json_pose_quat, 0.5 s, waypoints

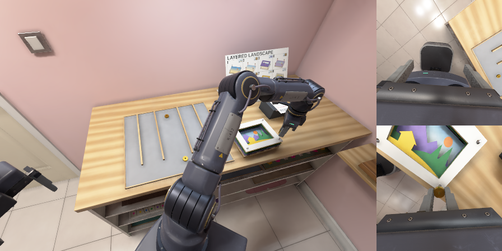R -176 -696 112, 0 1 -100, -6 -100 -1, 23. L 376 -12 292, 0 0 -100, 0 -100 0, 110. Base. Head -64 48. Camera 4 -74 691, 29 -61 -74, -90 -43 0
{"right": {"position": [-0.176, -0.696, 0.112], "rotation": [0.003, -1.000, 0.029, -0.002], "gripper": 0.023}, "left": {"position": [0.376, -0.012, 0.292], "rotation": [0.001, -1.000, 0.000, 0.001], "gripper": 0.110}, "base": [0.000, 0.000, 0.000], "head": [-1.126, 0.833]}

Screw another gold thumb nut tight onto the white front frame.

{"right": {"position": [-0.179, -0.698, 0.108], "rotation": [0.002, -1.000, 0.023, -0.001], "gripper": 0.000}, "left": {"position": [0.377, -0.012, 0.292], "rotation": [0.001, -1.000, 0.000, 0.000]}, "head": [-1.123, 0.834]}
